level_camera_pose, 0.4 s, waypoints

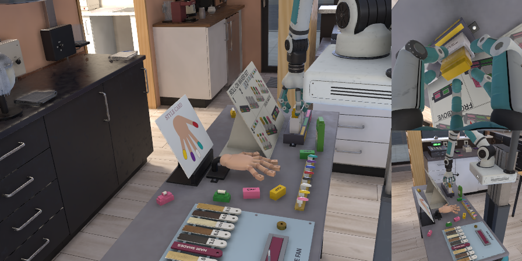R 352 590 1516, 1 100 -1, -93 1 36, 53, tips 0 -35 146, 44 -14 147, 20 28 147, -20 28 146, -45 -15 146. Base. Camera 725, -3 40 92, 100 6 0
R588647629501600499407501536053t500500500i500500500m500500500r500500500l500500500 B500500500

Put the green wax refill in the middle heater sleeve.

R591639625500600503406499533054
